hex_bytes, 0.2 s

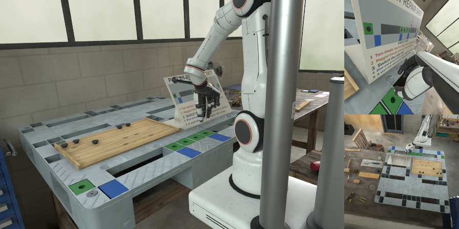R 140 344 1123, 1 100 2, 47 -2 88, 45, tips 21 34 177, 34 99 178, 9 100 178, -14 57 94, -31 56 85. Base. Camera 1396, -2 28 96, 100 6 0

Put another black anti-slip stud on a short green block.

91E5E17FB7FA8057D1AB9800800800800800800800800800800800800800800800800800800
